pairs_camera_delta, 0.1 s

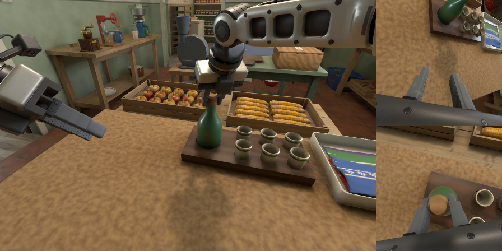R 64 -69 502, -9 52 85, 98 -11 18, 31. L -166 10 310, 62 47 63, 75 -12 -65, 38. Base. Head 15 33. Camera 1164, 0 -84 -54

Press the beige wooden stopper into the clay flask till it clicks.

R: position x=+0 y=+20 z=+12 rotation rx=-2.0 ry=-0.2 rz=-0.7 grip=-31 | L: position x=+0 y=+0 z=+2 rotation rx=-0.2 ry=+0.0 rz=+0.0 | base forward=+0 left=+0 turn_left=+0.0
